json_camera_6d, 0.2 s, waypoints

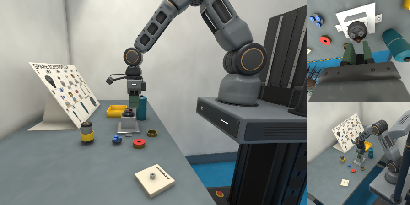R -85 4 599, -3 97 23, -16 -23 96, 24. Base. Camera 259, 4 -97 -23
{"arm": {"position": [-0.085, 0.004, 0.599], "rotation": [-0.986, 0.009, -0.164, -0.162, -0.231, 0.959], "gripper": 0.024}, "base": [0.000, 0.000, 0.000]}

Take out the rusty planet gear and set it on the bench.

{"arm": {"position": [-0.086, 0.007, 0.600], "rotation": [-0.986, 0.005, -0.165, -0.162, -0.231, 0.959], "gripper": 0.024}, "base": [0.000, 0.000, 0.000]}
